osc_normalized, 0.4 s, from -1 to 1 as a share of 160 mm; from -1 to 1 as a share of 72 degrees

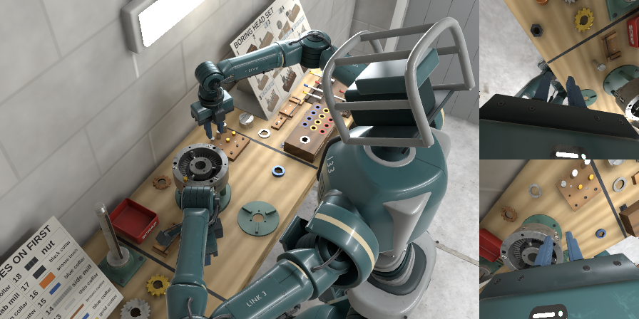R 521 -87 183, 0 -4 -100, -44 -90 4, 27. L 313 270 202, 0 -1 -100, 72 -69 1, 30. Base. Camera -70 725 1219, 35 -55 -76, -85 -53 0

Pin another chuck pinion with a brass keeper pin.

[0.122, -0.449, -0.403, 0.022, -0.007, -0.130, 0.52, 0.000, 0.000, 0.000, 0.000, 0.000, 0.000, 0.45, 0.000, 0.000, 0.000]
